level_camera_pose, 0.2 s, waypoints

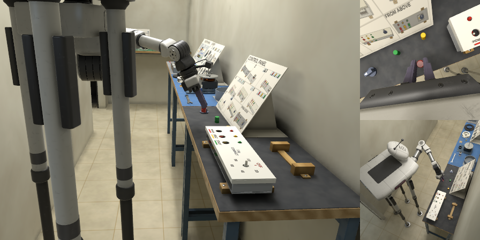R 103 300 1103, 46 89 -4, -9 0 -100, 17. Base. Camera 405, 1 32 95, 100 -3 0
R526575526546589496491500400017 B500500500

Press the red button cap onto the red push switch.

R529575513546589496492500400000
